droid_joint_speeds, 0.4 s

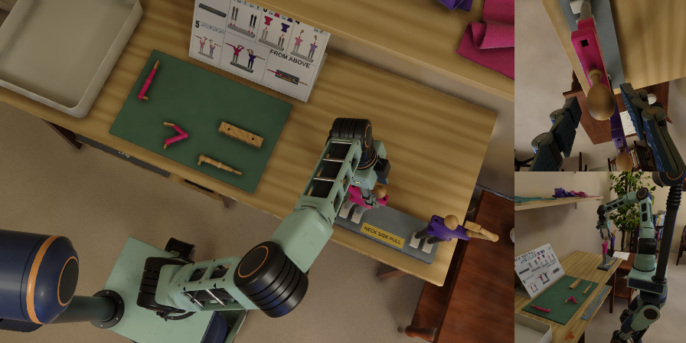R joints 76 34 62 101 120 -67 -82, 431 -361 307, -2 -42 -91, 100 -2 -1, 52. Torso joints 379. Base. Camera 59 -198 1481, 25 10 -96, 39 -92 0

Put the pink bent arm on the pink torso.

[-0.02, -0.12, 0.17, 0.09, 0.26, -0.04, 0.37, 0.62, -0.001, 0.000, 0.000, 0.000]
